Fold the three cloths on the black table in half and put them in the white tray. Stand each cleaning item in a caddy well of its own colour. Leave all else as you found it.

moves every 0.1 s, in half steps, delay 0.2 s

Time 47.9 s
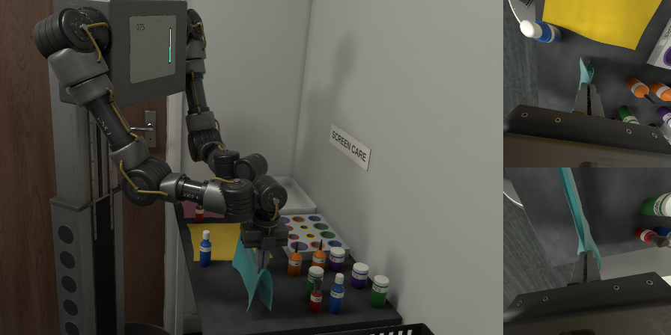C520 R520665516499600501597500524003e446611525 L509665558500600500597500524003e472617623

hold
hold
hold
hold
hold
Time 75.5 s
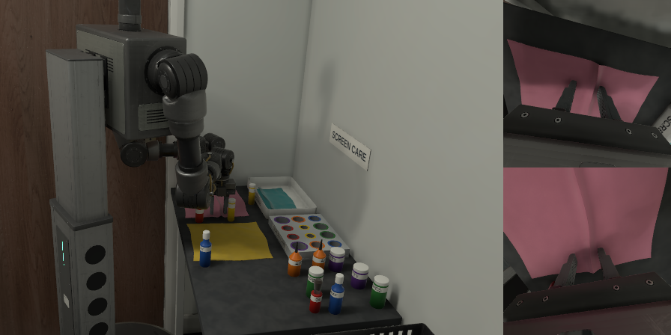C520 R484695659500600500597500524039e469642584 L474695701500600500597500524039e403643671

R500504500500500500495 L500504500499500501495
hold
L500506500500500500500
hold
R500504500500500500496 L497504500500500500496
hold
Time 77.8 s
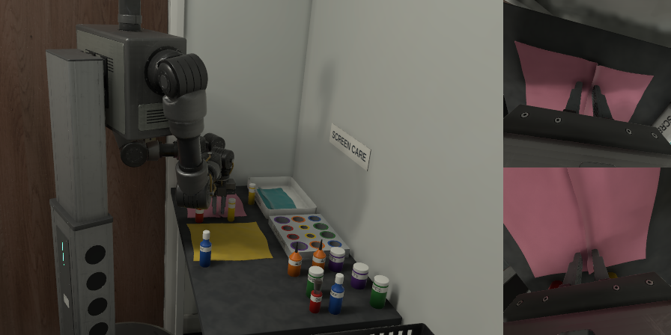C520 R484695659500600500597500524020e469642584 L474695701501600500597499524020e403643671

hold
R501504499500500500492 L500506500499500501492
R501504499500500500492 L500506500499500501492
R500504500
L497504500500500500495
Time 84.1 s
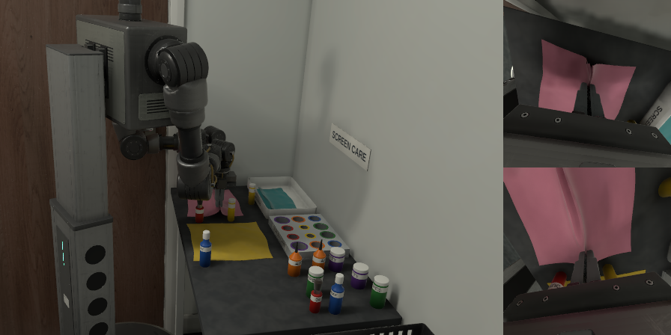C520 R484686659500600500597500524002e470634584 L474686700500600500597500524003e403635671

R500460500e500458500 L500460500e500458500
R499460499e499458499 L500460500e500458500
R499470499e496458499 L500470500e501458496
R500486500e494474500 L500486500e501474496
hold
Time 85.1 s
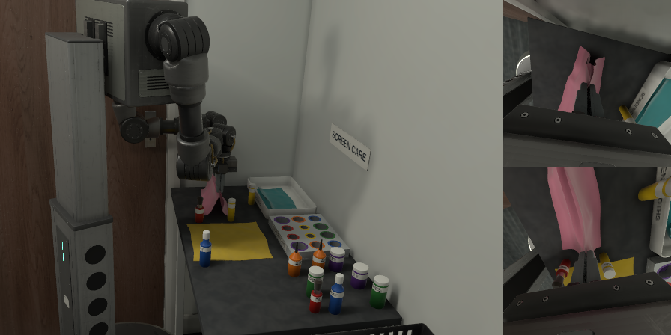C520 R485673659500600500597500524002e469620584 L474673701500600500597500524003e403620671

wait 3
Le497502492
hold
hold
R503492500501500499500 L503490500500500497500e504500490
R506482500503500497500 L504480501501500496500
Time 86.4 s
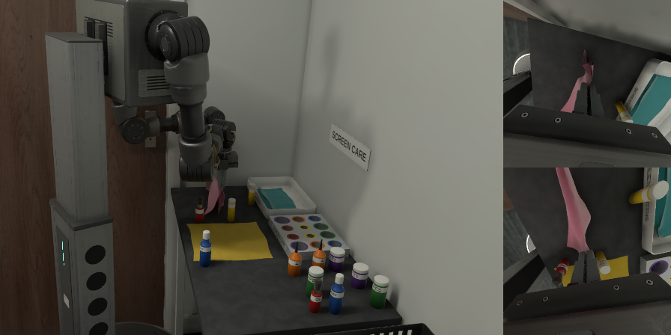C520 R486668660503600505597496524002e471620582 L476668701504600501597496524003e403621668

R523458505511498491500 L521460507503500491500
R527460507513498493500 L524460507501500490500
R526462508511498494500 L527460507501500490500
R527464507511500494500 L527462507503500491500
R528464508511500491500 L528464508504500490500
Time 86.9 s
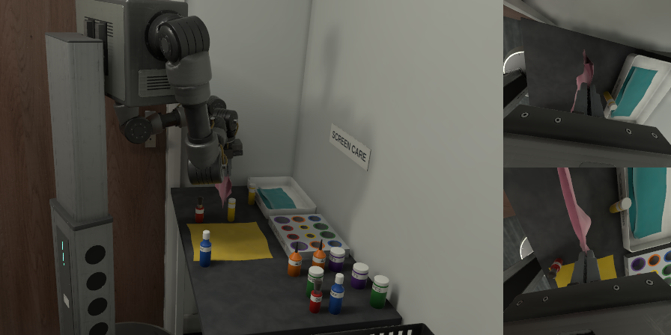C520 R492656661510598515596487524002e477620579 L481656702512599503596487524003e407620667

R528464508511498491500 L528464508503500489500
R530464507510498493500 L528464508503500489500
R533466507511498494500 L531466508503500491500
R534472508510498493500 L537470508503500491500
R538480509504500490500 L541478509503500491500
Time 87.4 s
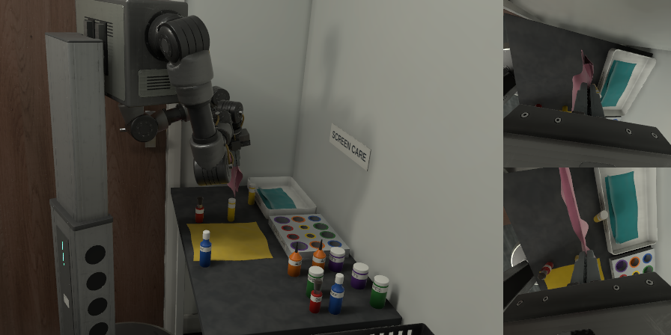C520 R499646663516596525595478523002e482619578 L489646704522598505595478523003e412618668

R544486509498502490500 L543486511503498491500
R545490511496502490500 L543492511503498491500
R545494511496502490500 L545496511503500491500
R545496508496502490500 L544498509503500491500
R545496508496502490500 L544496509503500491500
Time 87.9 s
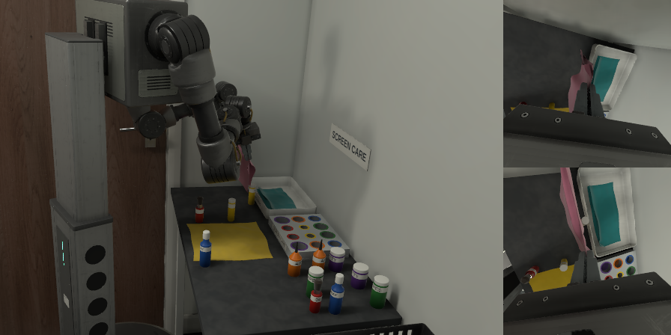C520 R510641666523593527593470523002e489617579 L500641707529596507593471523003e418615670

R547498509496502490500 L545496508503500491500
R547498509497502492500 L547496509503500491500
R545498511497502492500 L545498511501500493500
R545496511497502492500 L545498511501500493500
R547498509496502493500 L545498511501500493500
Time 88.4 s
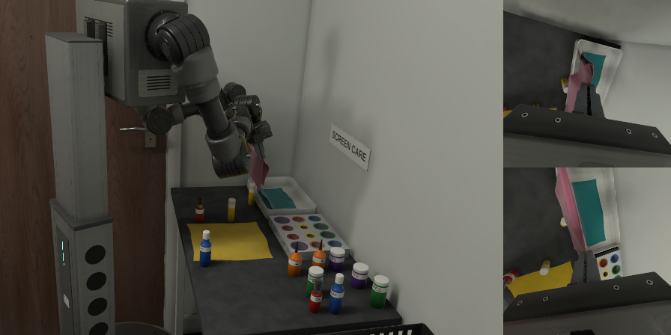C520 R522641668532592523590463522002e496614583 L512640709535593509590464523003e425612673

R545498508496502493500 L545498511501500493500
R544498509497502494500 L544498509
R547498509497502494500 L545498508501500496500
R545500511497502494500 L547498509501500496500
R544500509 L545500511501500496500
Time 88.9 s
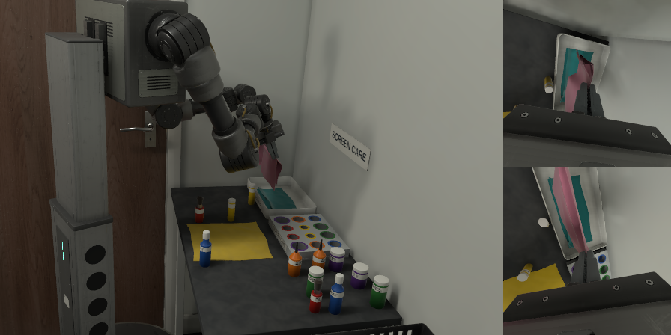C520 R535640671538591519588459522002e501610587 L524640712540591510588459522003e433606676

R544500509499502496500 L544500509501500496500
R545498511499502496500 L544500509
R547498509496502496500 L547498509501500496500
R547500509 L547498509
R547500509499502496500 L545500511
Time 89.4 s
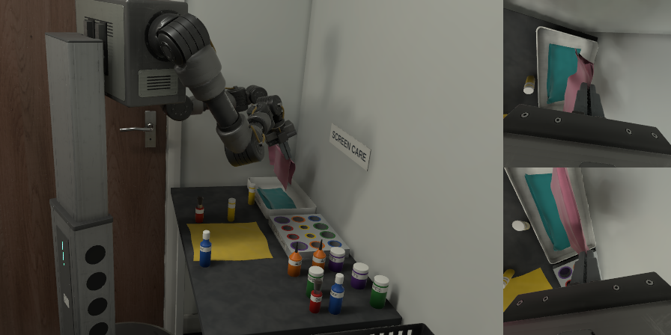C520 R547640673542590516587456522002e504606591 L537641714542590510587456522003e442599679

R544500509499502496500 L544500509501500496500
R540500508497502494500 L540498508
R534500508 L534498508
R527498507 L528498508
R518498504499500499500 L518500504500500497500
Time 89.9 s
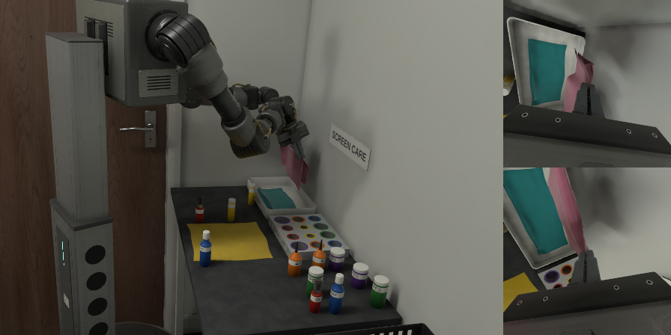C520 R560641676545589512586454521002e508602597 L549641717545589511586454521003e452587683

R510498501 L510498501
hold
hold
hold
hold
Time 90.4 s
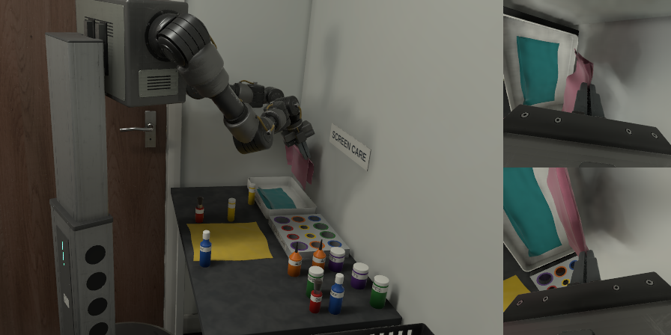C520 R564640677546588511586453522002e510599599 L554640718546588511586453521003e456580685

hold
hold
hold
hold
R500502500 L500502500
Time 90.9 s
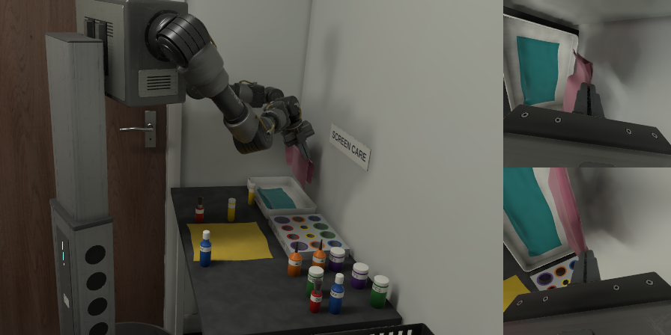C520 R564640677546588511586453522002e510599599 L554640718546588511586453521003e456580685

R500510500e496512504 L500510500e499510504
R500526500e496528504 L500524500e499526504
R500542500e497540500 L499542501e500538503
R500550500e499542499 L500552500e501538501
R500548500e499542499 L500548500e501538501
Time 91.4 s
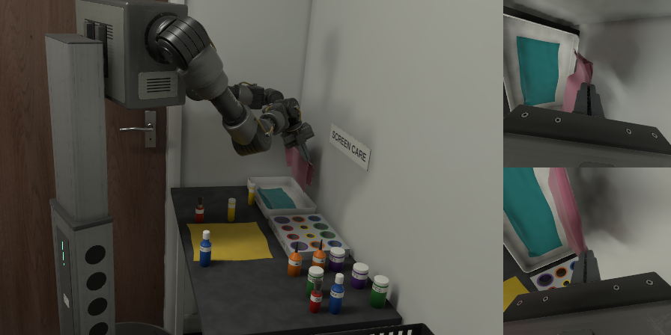C520 R564643676545588511586453522002e509602599 L554643718546588511586453521003e456583685

R500544500e500542500 L500542500e501538501
R500538500e500540500 L500538500e500540500
R500536500e500540500 L500536500e500542500
R500534500e501540499 L500534500e499542499
R500526500e503538500 L500528500e499544499
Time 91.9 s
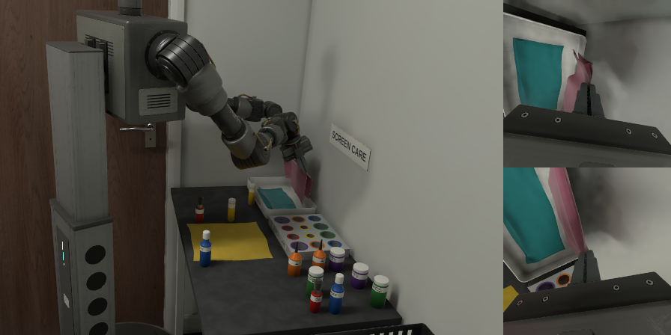C520 R564656677546588511586453522002e509613599 L554656718546588511586453521003e456593685

Le499526499
R499502499
hold
hold
R500500500
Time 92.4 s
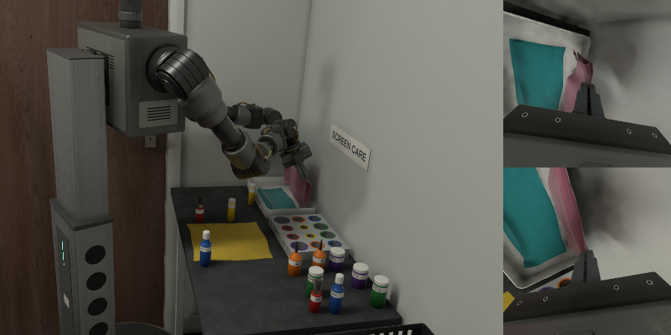C520 R564661677546588511586453522002e509620599 L554661718546588511586453521003e456601685

hold
hold
R497504500500502500500 L499504501500502500500
R493510499500506500500 L497510500500504500500
R489516497500508500500 L499516501500508500500
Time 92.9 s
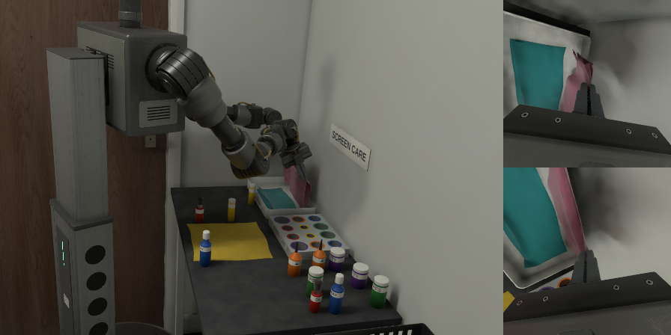C520 R564661677546588511586453522002e509620599 L554661718546588511586453521003e456601685

R486520497500510500500 L501520501500510500500
R484524499500510500500 L500522503500510500500
R484522499500510500500 L499522501500508500500
R483522497500508500500 L494520500500508500500
R482522496500506500500 L490520499
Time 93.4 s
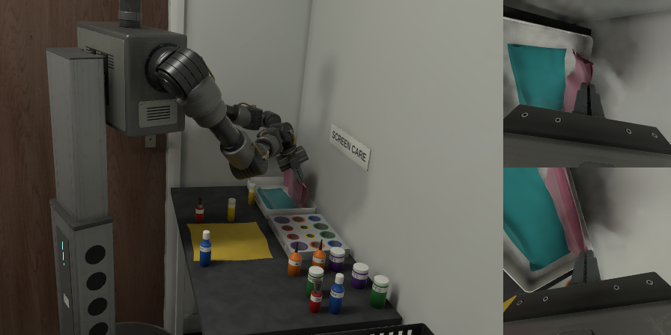C520 R561666676546588508587453515002e508621600 L554666718546588508587453515003e458597688

R482520496 L484520496
R482516496 L480518495
R480516495500498500500 L477518495
R480516495500496500500 L477516495500498500500
R480516495 L476516493501496501500
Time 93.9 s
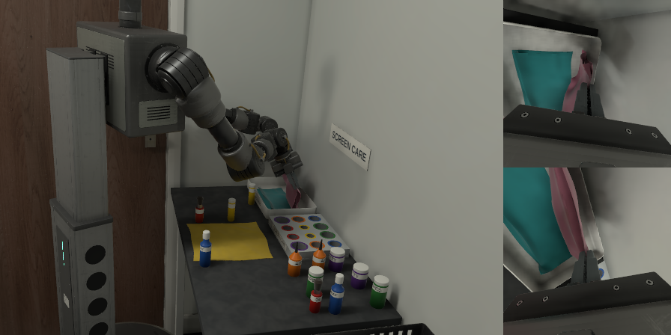C520 R557671675546588506588453511002e506622600 L550671717546589506588453512003e455601688

R483516495501498501500 L476516493501496501500
R483516495500496503500 L477516495500496500500
R480518495 L477518495499496501500
R480518495499496501500 L476518493
R483518495500496503500 L479518493500498503500
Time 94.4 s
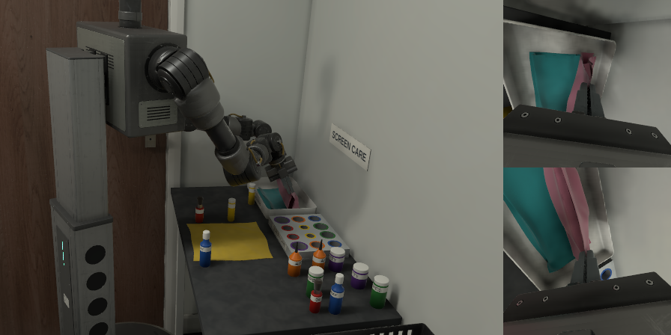C520 R551676674545589508588454514002e503625597 L544676716545589508588454515003e448611684

R483516495499496504500 L479518493499496504500
R482516496 L479516493499496504500
R482516496500498503500 L477518495500496503500
R482518496500496503500 L477518495500496503500
R483518495499496504500 L477518495500498503500
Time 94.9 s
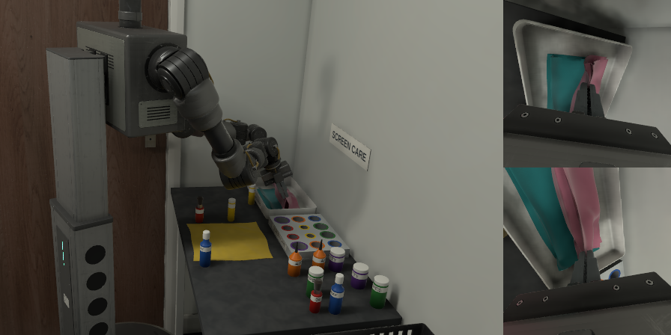C520 R547680673543590508588456517002e500628595 L538680714542590508588457518003e444617682

R484516496499496504500 L479516493500498503500
R484516496499498504500 L480516495499498504500
R484516496500498506500 L482516496499498507500
R484516496500498506500 L482516496499498507500
R487516496499498507500 L483516495499498507500
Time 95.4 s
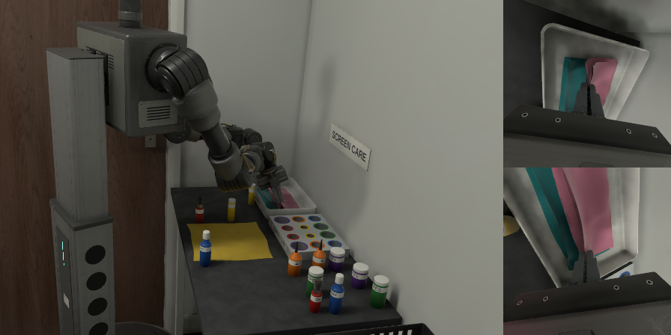C520 R542685672539592509589460520002e497630594 L532685713540591509589459520003e439621680

R487514496497498506500 L484514496500498506500
R487514496497498506500 L486512497499498504500
R491510497 L490510499499498504500
hold
hold
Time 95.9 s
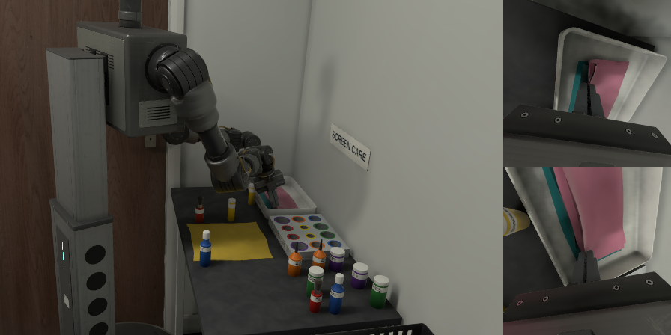C520 R538689671534594508591465522002e494631594 L528689712534594509591465522003e438622679

hold
R500500500500500500522 L500498500500500500521
hold
L500500500
hold
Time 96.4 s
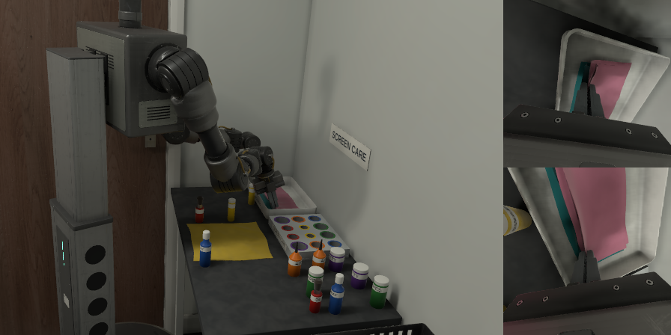C520 R538690671533594508591466523002e494631594 L528690712533594509591466523003e438622679

hold
hold
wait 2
R496492499 L496492499
R493484499 L493484499
R491478497 L491478497e484512502
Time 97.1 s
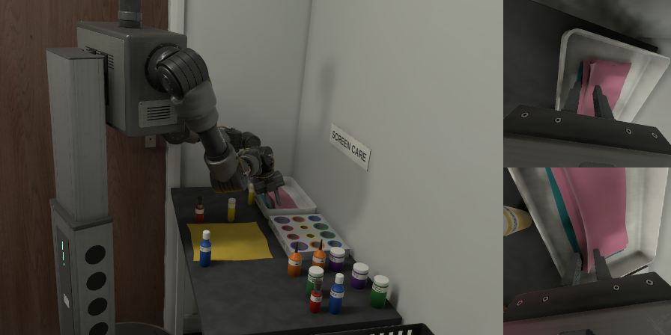C520 R538690671533594508591466523024e494631594 L527690712533594509591466523024e439622679

R491476497 L490476496
R490476496 L491476497
R491476497 L491476497
R494476497 L491476497
R494474497500500500531 L493474499500500500531
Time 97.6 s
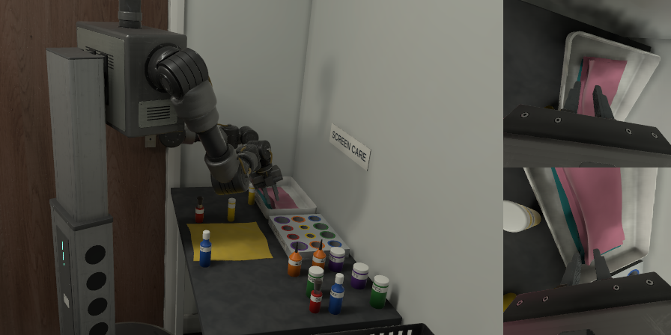C520 R535683670534594508591466523024e495632592 L525683711533594509591466523024e435625679

R493468499 L494470500
R494464500 L496464499
R494458500 L494458497
R494454497 L494454497
R494456497 L494456497
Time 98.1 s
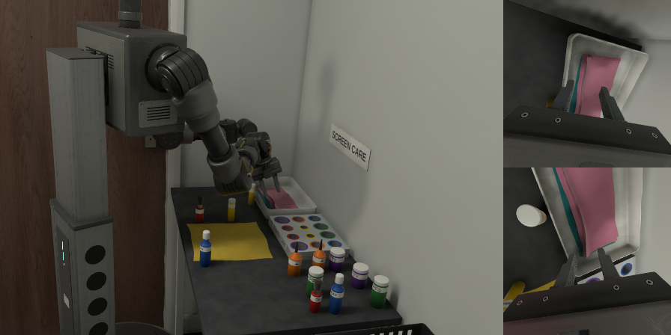C520 R534675670534594508591465523047e497631591 L523675711533594509591466523054e433627677

R496464499 L496464499
R496472499 L497474500
R497480500 L497480500
hold
hold
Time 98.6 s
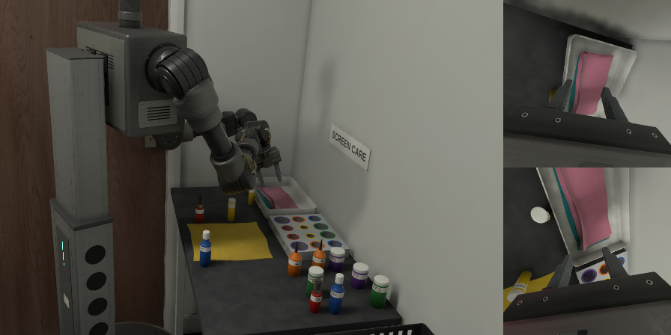C520 R533665669534594508591465523055e500630591 L522665710533594509591466523055e433627677

hold
B500500496
B500500483
B500500465
R501498496 L504498496 B500500450
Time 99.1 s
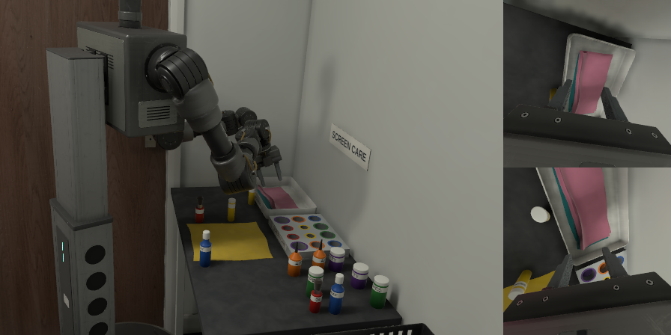C520 R533665668534594508591466522055e500630591 L523665709533594508591466522055e433627677

R502498494 B500500440
B500500436
L500500497 B500500438
B500500445
L499500502 B500500458
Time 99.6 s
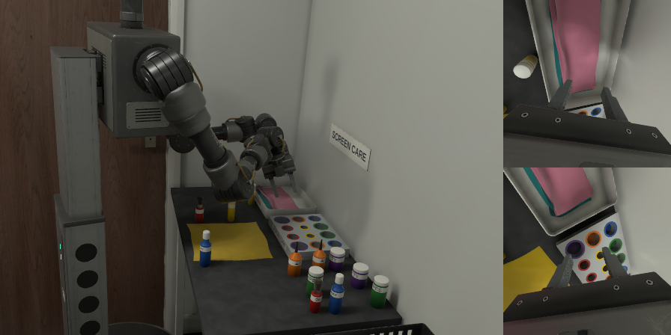C520 R545664641534594501594466503055e497630573 L544664683534594502594466503055e448627670

L498500504 B500500474
R499500502
R498500504 L497500505
hold
hold
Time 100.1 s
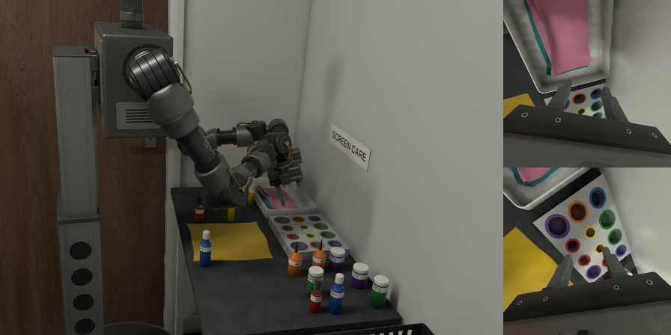C520 R549664625534594497594466492055e493630561 L552664667534594498594466493055e457627665

hold
hold
R500500500
hold
hold
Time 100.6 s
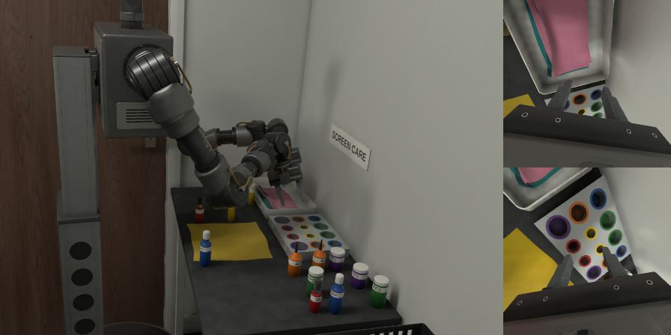C520 R549664626534594497594466493055e493630562 L552664668534594498594466493055e457627665

hold
R495502493500498500480 L495502493500498500480
R492504485499496502500 L487504485499496502500
R485506475500496504500 L477506478500496504500
R483508472500494504500 L472508471500494504500
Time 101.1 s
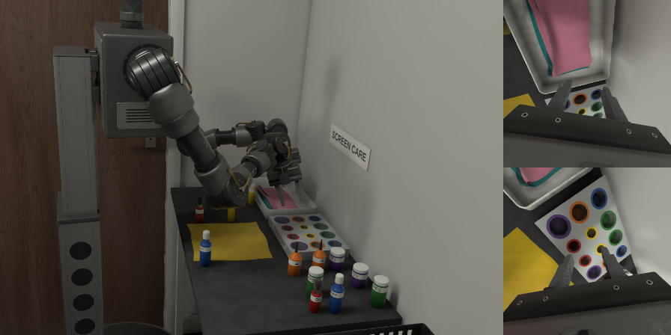C520 R548665625534594497594466494044e493630561 L551665667534594498594466494050e456627665

R477512464500492504500 L466512466500492504500
R474512458500492504500 L460514458500492504500
R473514456500492504500 L459514456500492504500
R473514456499490506500 L457514455499490506500
R471516455499490506500 L456514454499490506500
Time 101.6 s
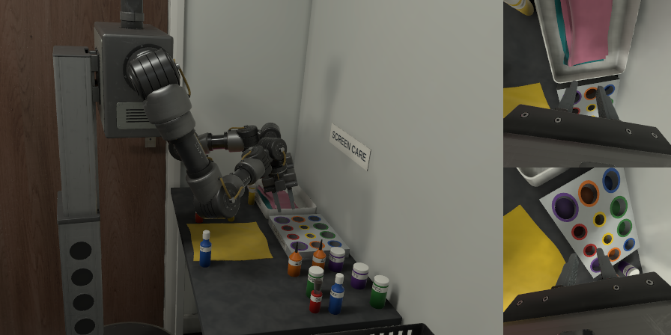C520 R542667616530595499595470500035e487634554 L542668658530595500595470500035e451631663

R472516453499490506500 L456514454499490506500
R471516455499490506500 L456516454499490506500
R470516457499490506500 L457516455499490506500
R467516457499490506500 L455516456498492508500
R466518461498492508500 L453518459498492508500
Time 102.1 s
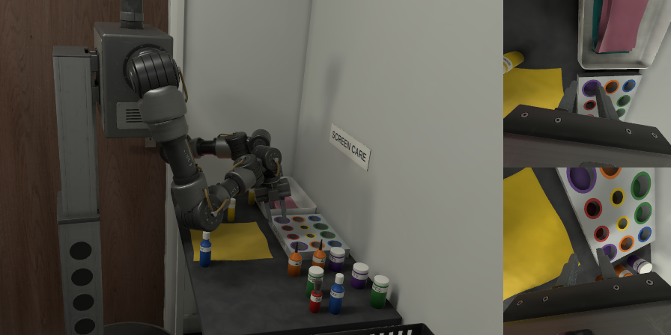C520 R534672604525597502596475509035e477640545 L531672646525597502596475509035e444635663

R465520467498492508500 L452520466498492508500
R464522474498494508500 L453520473498494508500
R459524480498496508500 L453522477498496508500
R457526484498496508500 L451524481497496510500
R456526485497496510500 L450526485497496510500
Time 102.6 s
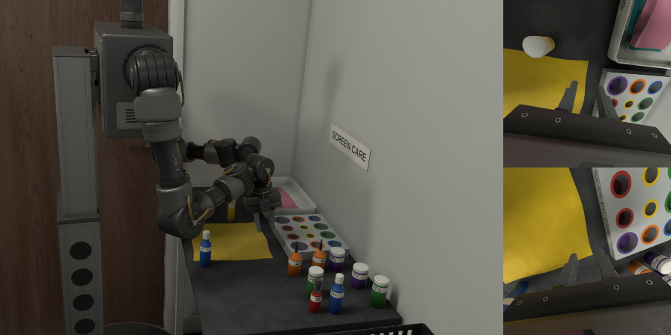C520 R525677595517598503597482516035e465643539 L518677637518598503597482516035e437637662

R455526487497498510500 L451526487497496510500
R454526489497498510500 L451528487499498511500
R456526490499498511500 L452526488499498511500
R461524490500498509500 L457524488498498508500
R464520492499498506500 L462520491498498508500
